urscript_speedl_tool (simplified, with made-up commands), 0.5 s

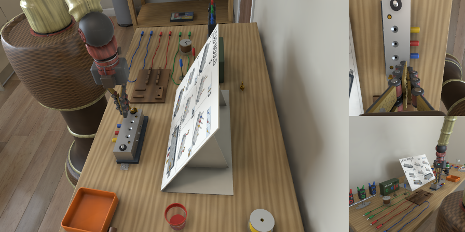R -221 589 625, 0 100 1, -100 0 5, 0. Camera 672, -7 71 70, 99 10 0

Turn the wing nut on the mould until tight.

speedl(in_tool([-0.081, -0.016, -0.006, 0.00, 0.00, 0.00]), a=5)
rq_move(254)
